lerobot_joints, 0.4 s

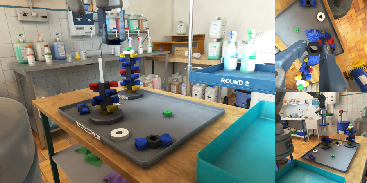R joints -7 27 99 0 53 -14, 577 69 303, 1 0 -100, -37 93 0, 43. Torso joints 275. Camera 15 -298 303, 87 41 -28, 41 -91 -4
{"j1.pos": -7.2, "j2.pos": 27.3, "j3.pos": 99.3, "j4.pos": 0.1, "j5.pos": 52.9, "j6.pos": -14.4, "grip.pos": 48, "t1.pos": 275.4}

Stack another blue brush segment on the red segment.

{"j1.pos": -9.6, "j2.pos": 26.6, "j3.pos": 98.6, "j4.pos": 0.1, "j5.pos": 54.1, "j6.pos": -29.3, "grip.pos": 37, "t1.pos": 275.4}
